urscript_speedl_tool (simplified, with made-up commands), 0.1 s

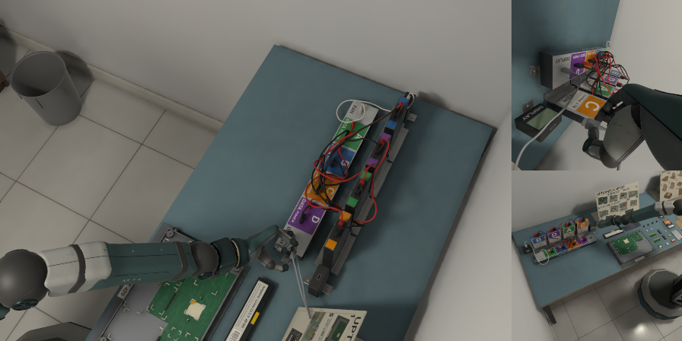R -3 1279 414, 79 51 -33, 36 4 93, 4, tips 18 33 106, 18 59 108, 6 45 63. Base. Camera 1431, -7 89 45, 100 7 0

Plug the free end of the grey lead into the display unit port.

speedl(in_tool([-0.013, -0.011, 0.116, 0.08, -0.05, 0.06]), a=5)
rq_move(255)
set_thumb([0.000, 0.000, 0.000])
set_index([0.000, 0.000, 0.000])
set_middle([0.000, 0.000, 0.000])
set_base([0.000, 0.000, 0.00])
